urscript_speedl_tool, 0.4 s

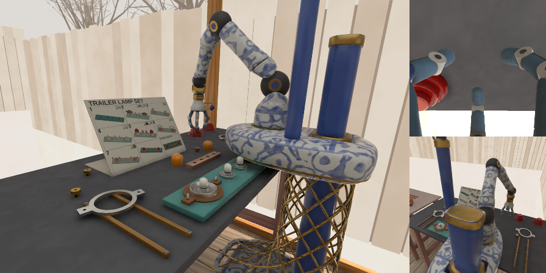R -31 235 1203, 0 100 0, -90 0 -44, 61, tips 0 -39 146, 34 19 147, -33 19 147. Base. Camera 319, 1 23 97, 100 -3 0

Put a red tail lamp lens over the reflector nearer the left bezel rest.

speedl(in_tool([0.000, 0.000, 0.000, 0.00, 0.00, 0.00]), a=5)
rq_move(144)
set_thumb([0.000, 0.000, 0.000])
set_index([0.000, 0.000, 0.000])
set_middle([0.000, 0.000, 0.000])
set_base([0.025, -0.040, 0.001])
